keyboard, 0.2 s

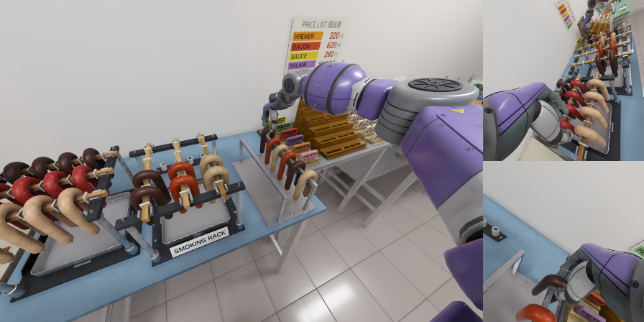R 115 328 604, 1 100 -3, -38 3 92, 18, tips 15 30 124, 23 62 126, 7 62 125, -10 40 63. L -529 193 154, 0 100 0, -39 0 -92, 30, tips 15 -24 125, 24 -69 125, 6 -69 125, -10 -40 66. Base. Camera 1311, 0 65 76, 100 0 0

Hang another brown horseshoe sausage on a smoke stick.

R> a1 r44 x15 ring 0 0 -1
